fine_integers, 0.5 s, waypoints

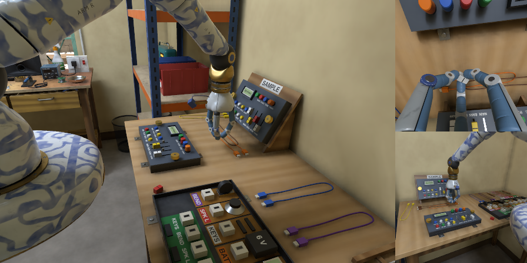R 584 224 56, 1 1 -100, 59 81 1, 11, tips 0 -13 146, 12 7 146, -12 7 146. Base. Camera 269 -465 426, 30 85 -43, 95 -32 1
58408,22406,5558,9780,29761,156,1079,0,-1264,14586,1248,655,14634,-1173,658,14644,0,0,0

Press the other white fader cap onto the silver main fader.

45673,25733,7090,17452,26091,65,0,0,-512,14242,121,111,14081,-129,126,14100,16,2,-2
